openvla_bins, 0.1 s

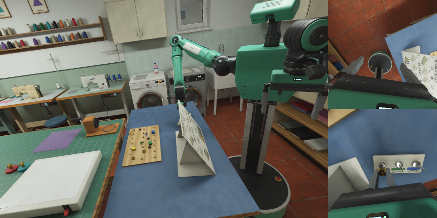R 140 45 1240, 12 89 44, 17 -46 87, 21. L 370 8 468, 13 89 44, -86 -12 50, 110. Base. Camera 1511, -12 -89 -44

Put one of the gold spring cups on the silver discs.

128 131 130 128 128 128 1 128 128 128 128 128 128 255 128 128 128
